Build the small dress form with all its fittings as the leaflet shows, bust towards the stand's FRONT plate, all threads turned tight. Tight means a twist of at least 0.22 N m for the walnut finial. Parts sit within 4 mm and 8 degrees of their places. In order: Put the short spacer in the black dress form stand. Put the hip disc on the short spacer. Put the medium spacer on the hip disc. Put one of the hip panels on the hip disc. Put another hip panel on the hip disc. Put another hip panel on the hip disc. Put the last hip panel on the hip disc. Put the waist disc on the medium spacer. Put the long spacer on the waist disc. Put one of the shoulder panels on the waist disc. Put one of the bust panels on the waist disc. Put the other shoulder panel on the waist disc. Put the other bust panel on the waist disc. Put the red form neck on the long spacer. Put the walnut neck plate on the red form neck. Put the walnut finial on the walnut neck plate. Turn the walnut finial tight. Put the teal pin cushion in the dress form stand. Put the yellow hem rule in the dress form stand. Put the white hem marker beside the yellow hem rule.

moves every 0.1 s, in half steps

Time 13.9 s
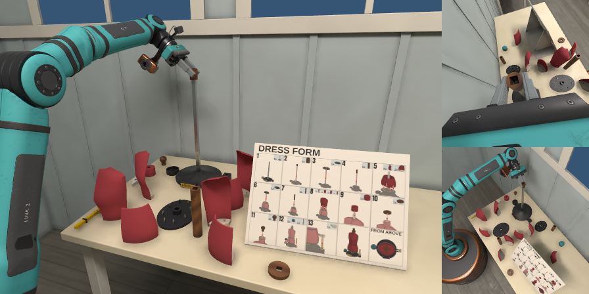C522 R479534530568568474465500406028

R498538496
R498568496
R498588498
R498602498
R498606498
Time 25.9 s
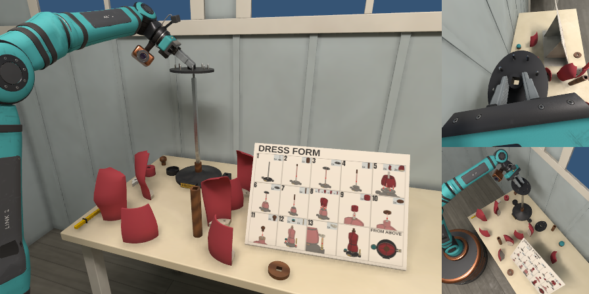C522 R477526526573568498498500400029

R504522538
R500524516
R499522504
R498514500
R499506498
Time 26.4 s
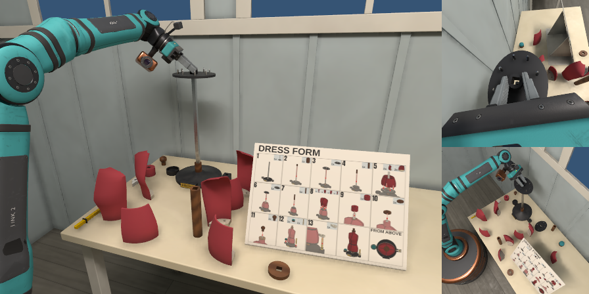C522 R478531531574568499499500400029

hold
hold
hold
R499498498
R497502497500498500500
R497504497
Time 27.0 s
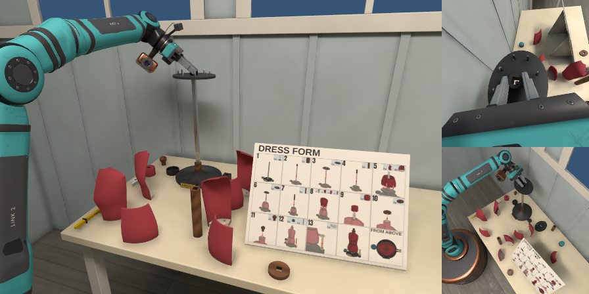C522 R478532531573568499499500400029

R497506497
R499506498
R499508498
R499506498
hold
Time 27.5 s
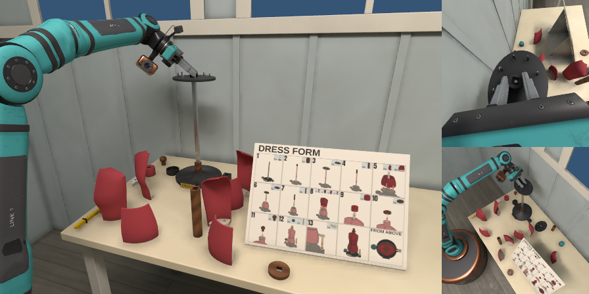C522 R478534531573568499499500400029

hold
hold
R498516500
R498538500
R498568500
R498586500
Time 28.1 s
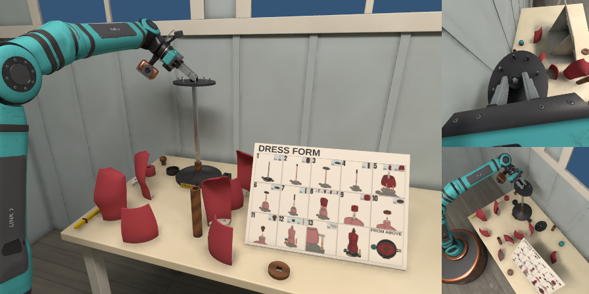C522 R478540531573568499499500400029

R498600500
R498606500
R498608500
R499606498
R499606498
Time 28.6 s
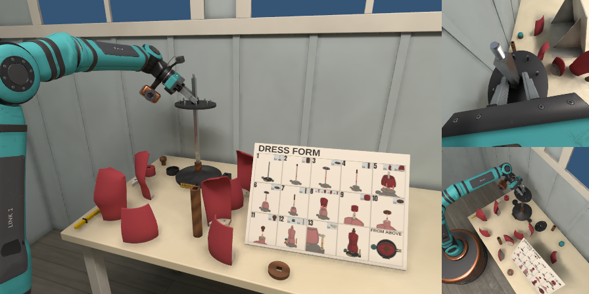C522 R478562531574568499499500400029

R499606498
R498606500
R498606500
R498606500
R498606500
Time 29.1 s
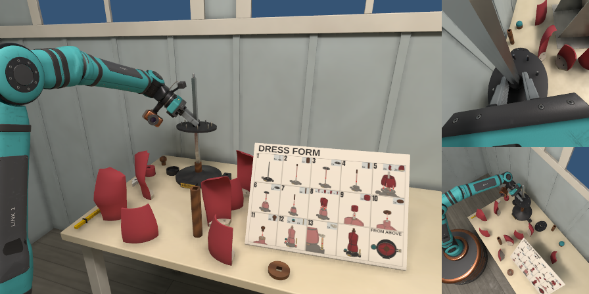C522 R478585531574568499499500400029

R498608500
R499606498
R499606498
R499602498
R499592498
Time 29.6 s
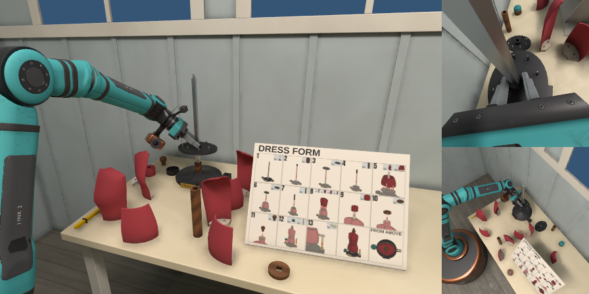C522 R478608531574568499499500400029

R498576500
R498556500
R498540500
R499520498
hold
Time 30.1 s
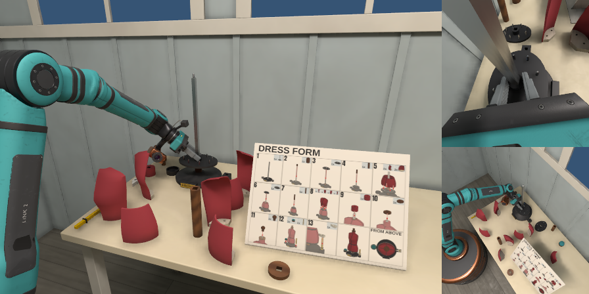C522 R478620531573568499499500400029

R499498498
hold
hold
R498496500500500500510
R498496500500500500509
hold
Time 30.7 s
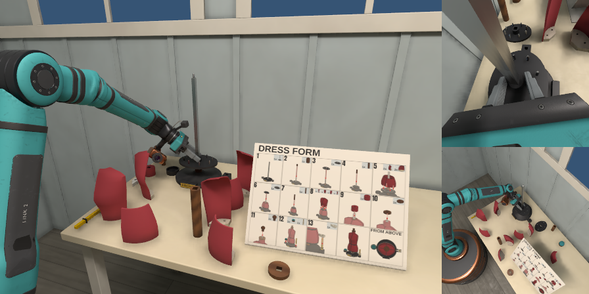C522 R478621531573568499499500400039

hold
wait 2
R480480497
R462462497
R443444497
R439436496504504501500
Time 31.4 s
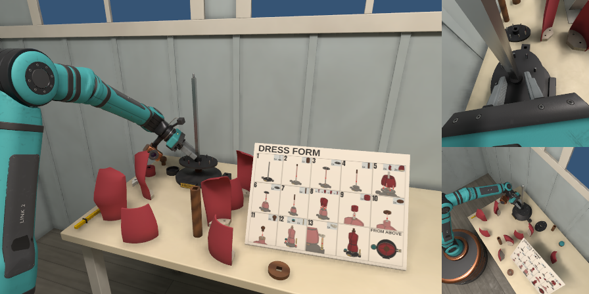C522 R473616531573568499499500400038

R448434487513510505500
R461430476524518510500
R473422460537526517500
R481418452544534521500
R491418448547538525500
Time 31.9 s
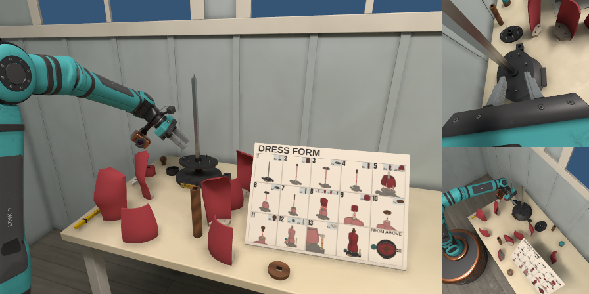C522 R465602526568574503485517402038

R501424446547542526500
R515432446546542527500
R528440448546542528500
R547450449545542528500
R565458451545542527500
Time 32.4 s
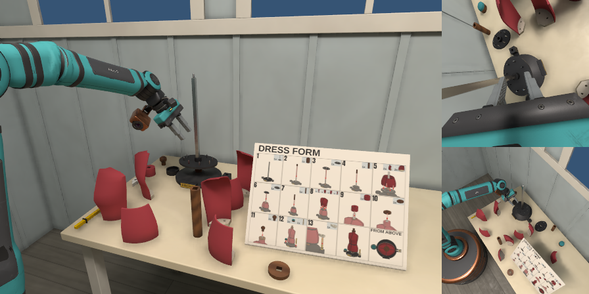C522 R469588515554584511452541422038

R587472455545542527500
R603480457546544526500
R622490463546544525500
R637496471544544524500
R648500485544542523500
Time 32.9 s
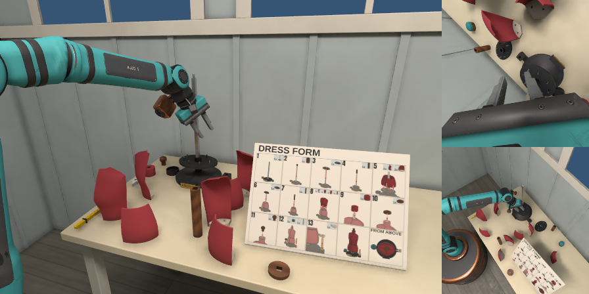C522 R491585507542588523424548457038

R652498495546542521500
R649496511546542520500
R640494525546544522518
R631500541544544524500
R623510551543544525500
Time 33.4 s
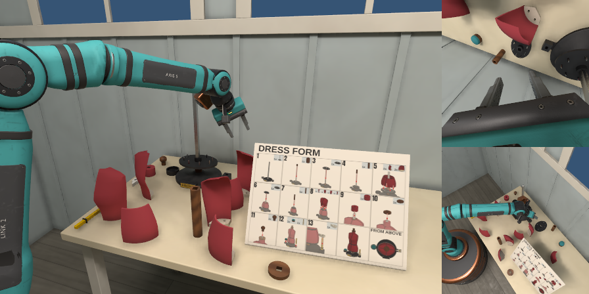C522 R522585510537584539409540499056

R615524559542544528500
R610538560541544529500
R606552560542546528500
R605564558542546524500
R598574554540548518500
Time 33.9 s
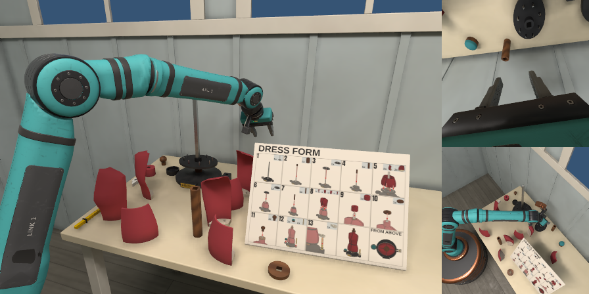C522 R545593523535578551409515538056

R592580550536546510500
R573582541530538505500
R556576533523528501500
R534562522514518498500
R519546515
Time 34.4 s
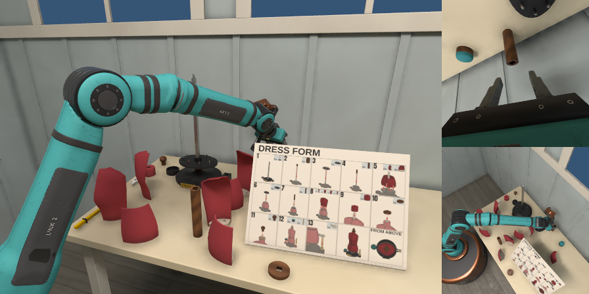C522 R561610531545570556422500562056

R507526508
R500512503
R500504500501500498500
hold
hold
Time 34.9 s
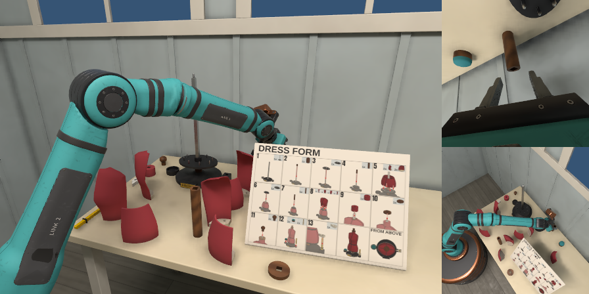C522 R562614532546568557423500563056

hold
R502514501
R505532506500502500500
R510550510
R509552512
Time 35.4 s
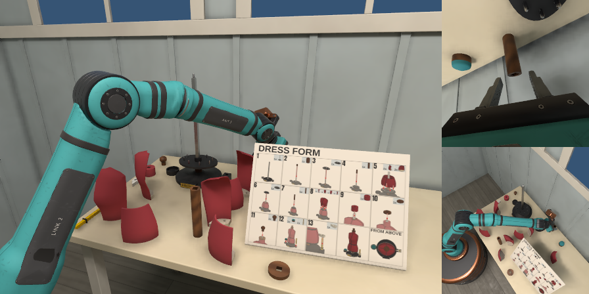C522 R563619533547568556423500564056

R507542507
R504532505
R502516501
hold
hold
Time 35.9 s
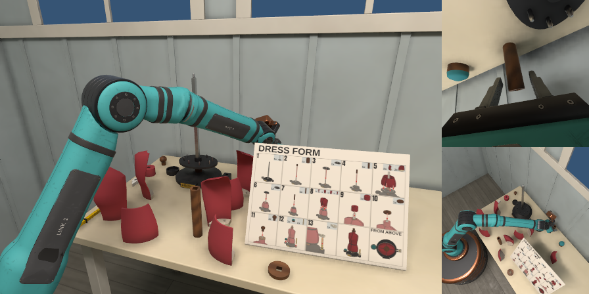C522 R565626535547568556423500564056

R500496497500500500463
hold
hold
R498496499
hold
hold
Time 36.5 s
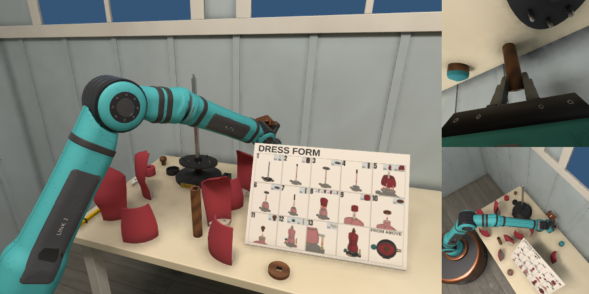C522 R565626535547568556423500564029

hold
R497478498
R494458498
R482430497
R467412498
R451390499
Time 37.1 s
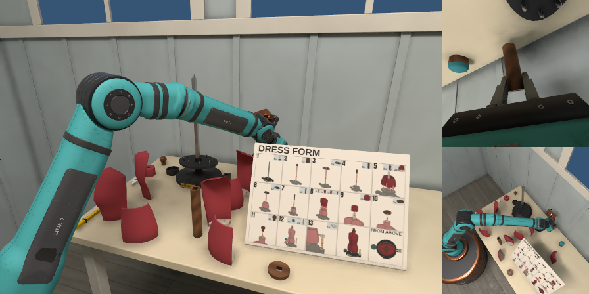C522 R562617535547568556423500564029

R438374500498502499500
R431364500
R426362496498504499500
R425364496
R421364494500504500500
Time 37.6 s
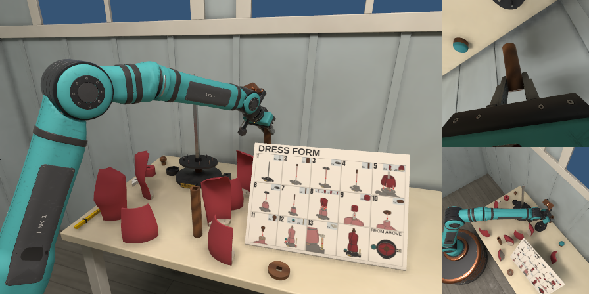C522 R549591535548569555424501565029

R417366494499504497500
R416368492499506497500
R413370490499506497500
R412372489501506498500
R411372487501506498500
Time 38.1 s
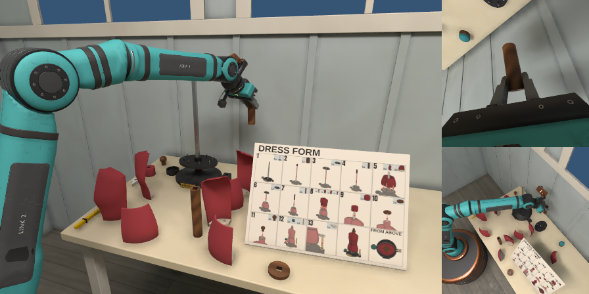C522 R531564533551568552427502568029

R414370487501506498500
R414370488
R412370488501506498500
R407376490500506500500
R401378492500508500500
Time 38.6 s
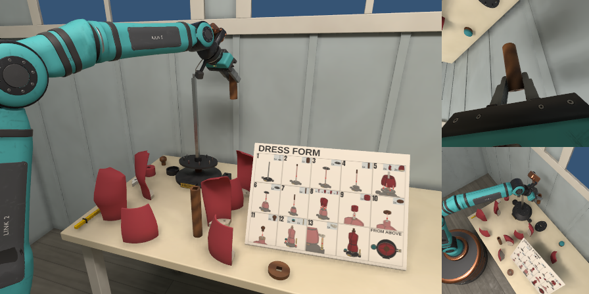C522 R513538531554567550430503572029

R395386497500506500500
R391394500501508503500
R389408505503508504500
R393422508503508504500
R403438507503508504500
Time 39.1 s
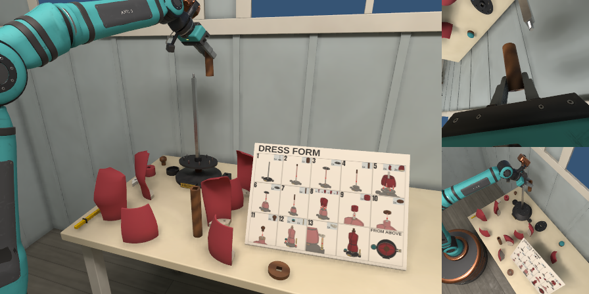C522 R491517532556568548434501575029

R419452507501506503500
R445476504
R470496503
R487508499
R496508498
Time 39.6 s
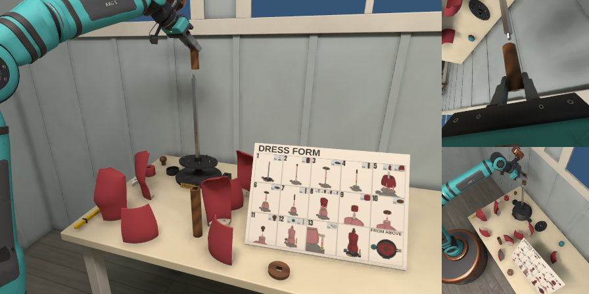C522 R480512533556568546436500577029

hold
hold
hold
hold
R490502498503502499500
R484510497504502497500
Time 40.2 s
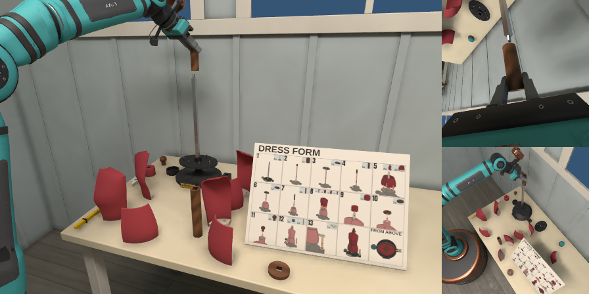C522 R480514533557568546437500577029

R484518497
R489522495504500497500
R497522496
R499518497
R499510497
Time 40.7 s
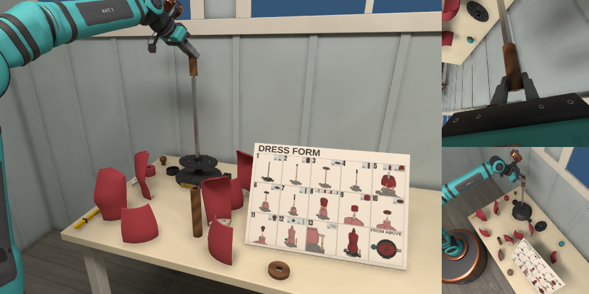C522 R478518533558567548437499578029

hold
hold
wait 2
R496500498
R496504498
R496506498
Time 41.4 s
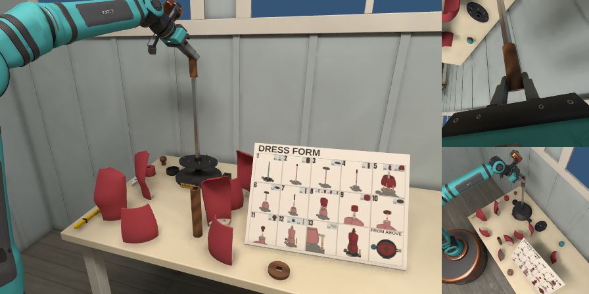C522 R478520533558567547437499578029

R497508496
R497508496
R499508497
R499504497500500500500
hold
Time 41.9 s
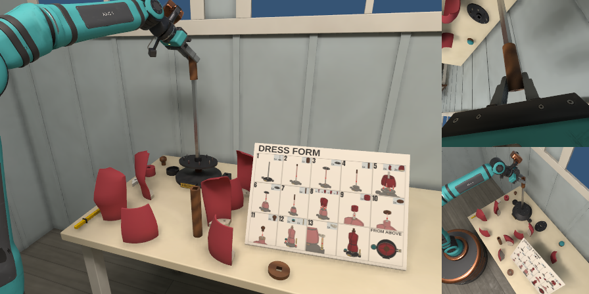C522 R478522533557567547437499578029

hold
hold
R496516498
R496540498
R498570499
R499590497
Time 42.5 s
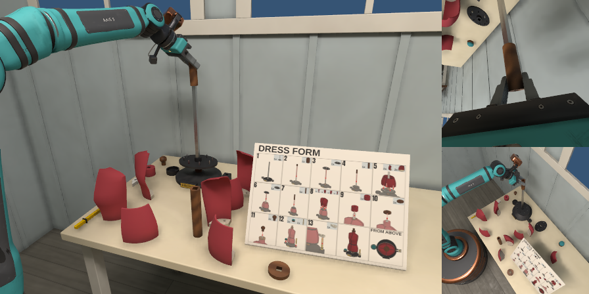C522 R478529533558567547437500578029

R499604497
R497610496
R496610498
R496610498
R497610496
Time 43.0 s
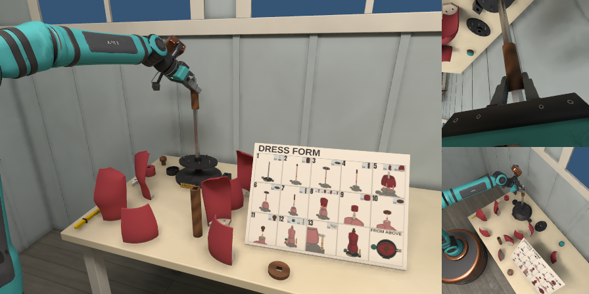C522 R479552533558567547437499578029

R497610496
R497610496
R497610496
R497610496
R497610496
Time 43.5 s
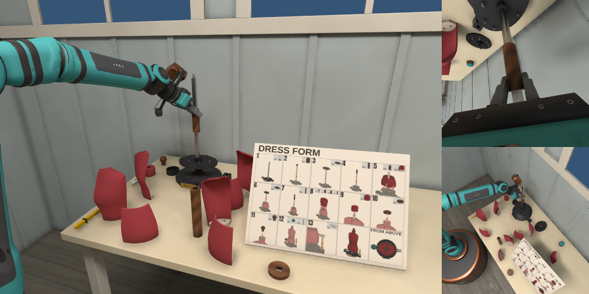C522 R479576533558567547437499578029

R497608496
R497606496
R497596496
R497582496
R497560496
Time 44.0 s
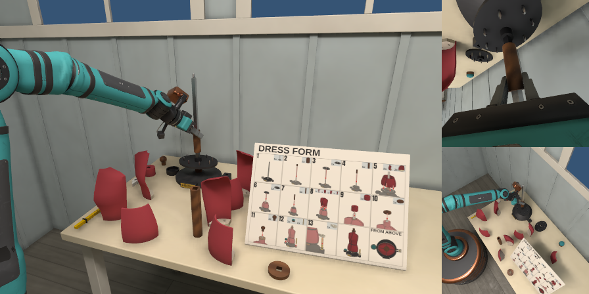C522 R479597533558567547437499578029

R495540496
R495522496
hold
hold
R497498496
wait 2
R498496499
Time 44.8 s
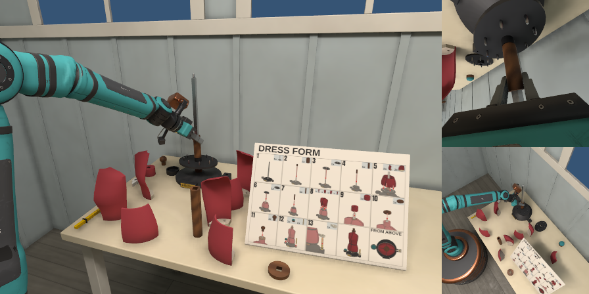C522 R479602533558567547437499578029

hold
hold
hold
R499496497
hold
hold
hold
R498496499500500500515
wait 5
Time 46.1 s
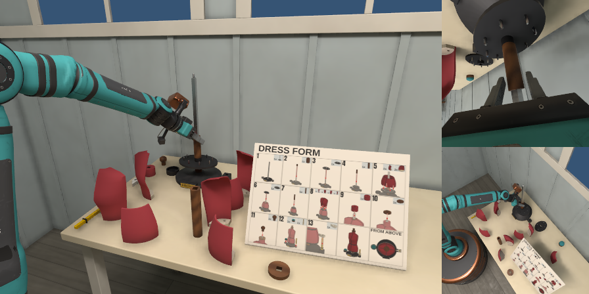C522 R479602533557567547437499578044

R483480485
R469464472
R454448461
R454446461498498499500
R466464468490492498500
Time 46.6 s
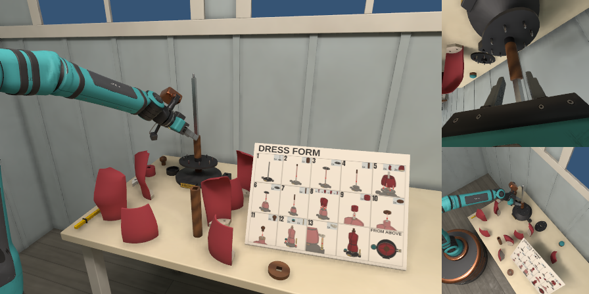C522 R472594528557567547437500577044

R482482476478486494500
R497502479465478490500
R504508478455472488500
R506510472449468486500
R507512468446466488500
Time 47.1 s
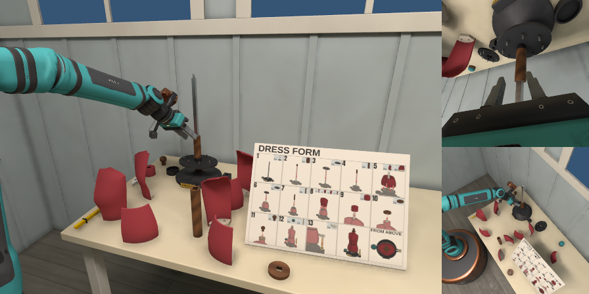C522 R472595523555574538425525561044

R509512467444466489500
R511510464444464490484
R515510461444464492500
R519508458444464492500
R522508456444464493500
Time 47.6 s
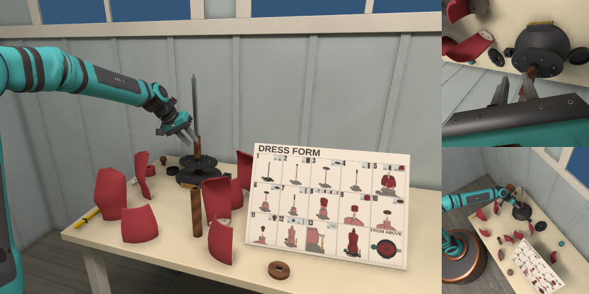C522 R475598515553582520416549525028

R525508456446462495500
R526510452445462497500
R529510450446462497500
R532508450446462496500
R534508450446462496500
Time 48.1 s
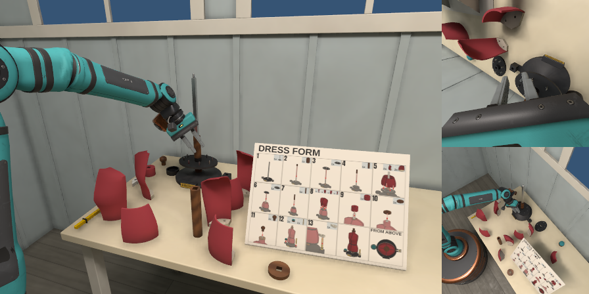C522 R481600506553585502417552481028

R537508449446460497500
R537510448446460497500
R536510447446460498500
R535512446446462497500
R533512446446462497500
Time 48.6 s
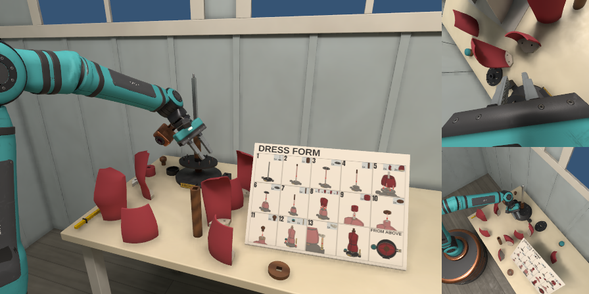C522 R489603495557581485430538439028

R534512447446462496500
R533510446446462495500
R532510447446462497500
R530510446447460496500
R530510448447460497500
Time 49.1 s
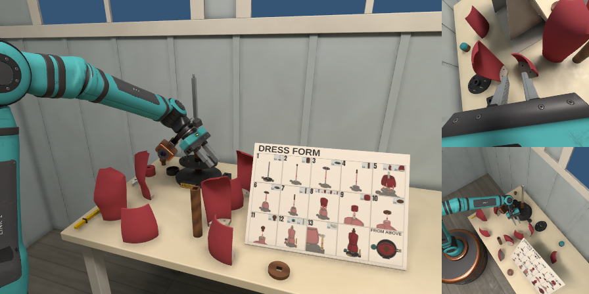C522 R496606484565571473453510412028

R529510451449462495500
R528508455451466495500
R524508462459470494500
R521506466465474496500
R514504473475480498500
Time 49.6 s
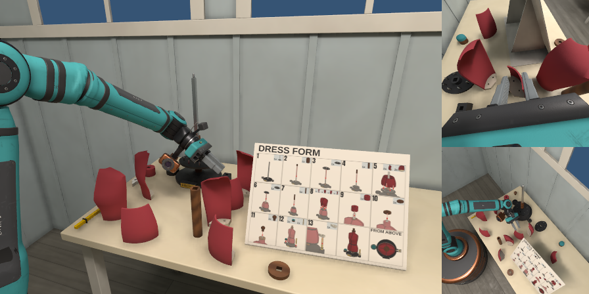C522 R502608476574560469475482405028

R509502480482488499500
R504500489490494500500
R501498494494496499500
hold
hold
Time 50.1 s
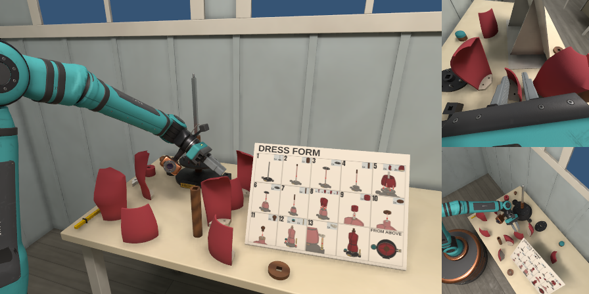C522 R503609474576557469479475405028

hold
hold
R503514491
R506532487
R509546480
R509548482
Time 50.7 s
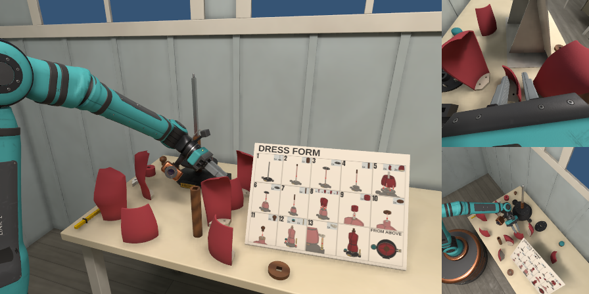C522 R504614472576557468479475405028

R505536485
R504526489
R501514492
R501508496
hold
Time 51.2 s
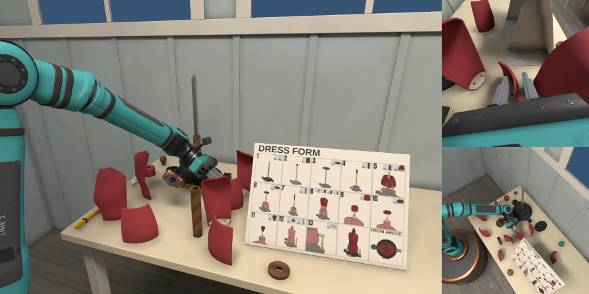C522 R505619471576557468479475405028

hold
hold
R498496498502500500472
hold
hold
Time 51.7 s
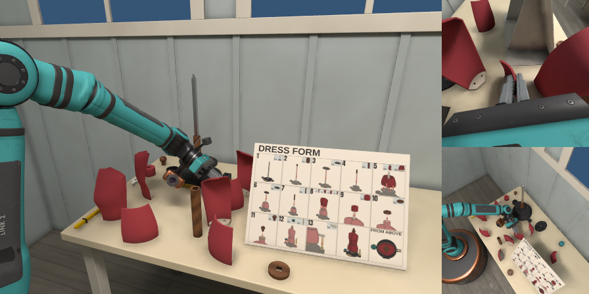C522 R505619471576558469479476405007

hold
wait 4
R498482498
R496466503500498500500
R487450517498496498500
R475442533496494499500
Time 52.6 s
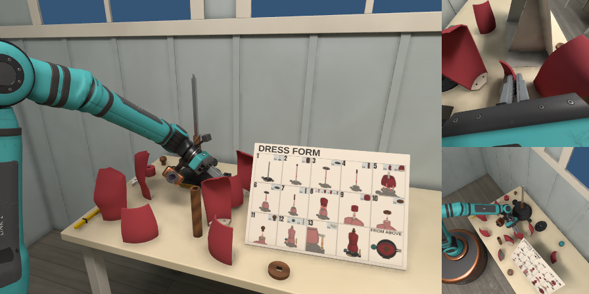C522 R504616472576558469480476405007

R458430555494490499500
R449416573494488499500
R441406586494484499500
R437406596496484499500
R432418601498488500500
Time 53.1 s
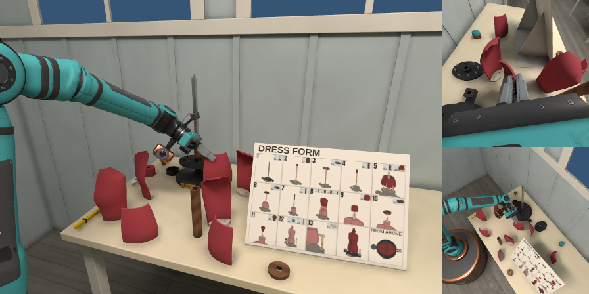C522 R494599487579556474489471405007

R431434608502490500500
R440458612504494500500
R455476610506496500500
R472494598508498499500
R487504583
